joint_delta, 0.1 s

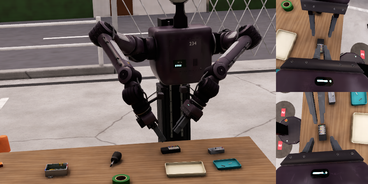R joints -55 138 27 86 -25 47 58, 562 -248 72, 1 50 -87, 100 -2 0, 56. L joints 106 1 -124 70 -17 33 92, 559 -179 90, -2 -64 -77, -100 2 0, 10. Torso joints 658. Camera 2233 -666 730, -95 19 -26, 21 98 -4

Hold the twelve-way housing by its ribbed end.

R511500497503496505502500 L508503504504495503502501 T475
